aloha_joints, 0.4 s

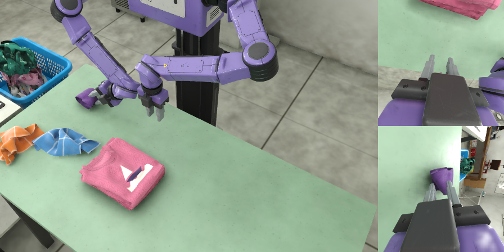R joints 83 1 47 88 -58 -126 130, 398 -155 847, 12 -80 -58, 9 -58 81, 29. L joints 80 50 77 121 -79 -91 101, 391 145 922, 0 0 -100, 0 -100 0, 32. Torso joints 842. Base. Camera 1020 705 1835, -54 -36 -76, -55 84 0
[1.404, 0.866, 1.352, 2.113, -1.371, -1.593, 1.768, 0.34, 1.440, 0.021, 0.823, 1.528, -1.013, -2.205, 2.273, 0.31, 0.842, 0.000, 0.000, 0.000]

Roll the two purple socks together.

[1.405, 0.865, 1.351, 2.114, -1.370, -1.594, 1.770, 0.34, 1.491, 0.181, 0.927, 1.685, -1.118, -2.081, 2.194, 0.47, 0.842, 0.000, 0.000, 0.000]
